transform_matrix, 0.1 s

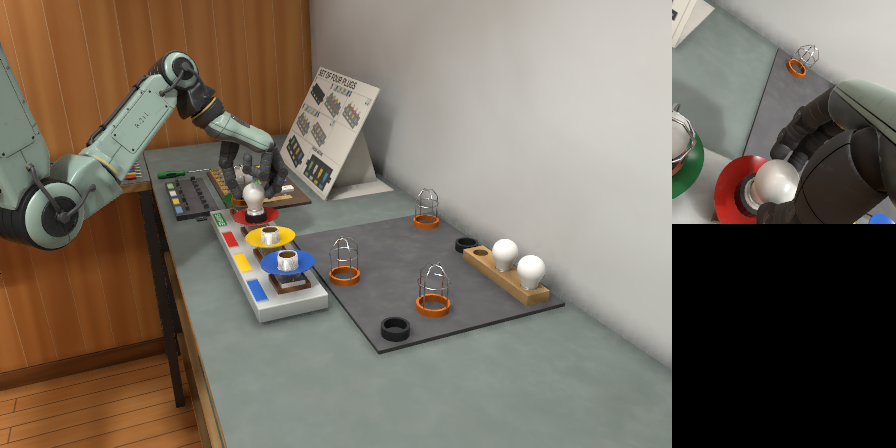R 435 328 129, 0 0 -100, 100 2 0, 42, tips 19 25 149, 31 86 150, 8 86 150, -13 50 68. Base. Camera 419 -762 512, 15 91 -39, 98 -17 -3
matrix: -0.016 1.000 -0.004 0.435 1.000 0.016 -0.003 0.328 -0.003 -0.004 -1.000 0.129; gripper: 0.042; thumb: 0.019 0.025 0.149; index: 0.031 0.086 0.150; middle: 0.008 0.086 0.150; ring: -0.013 0.050 0.068
base: 0.000 0.000 0.000

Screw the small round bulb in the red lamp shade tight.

matrix: -0.326 0.945 -0.003 0.435 0.945 0.326 0.001 0.328 0.002 -0.003 -1.000 0.130; gripper: 0.048; thumb: 0.019 0.022 0.148; index: 0.031 0.089 0.150; middle: 0.008 0.089 0.150; ring: -0.013 0.051 0.068
